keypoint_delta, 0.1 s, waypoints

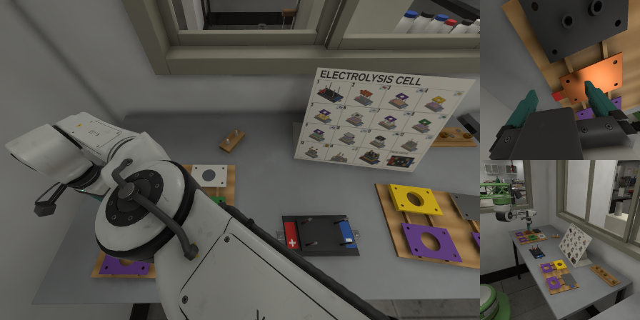R -367 484 154, 5 99 -13, 97 -8 -22, 94. Base. Camera 529, 0 85 52, 100 0 0

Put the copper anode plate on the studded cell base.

R497506500503501490506500510 B500499500
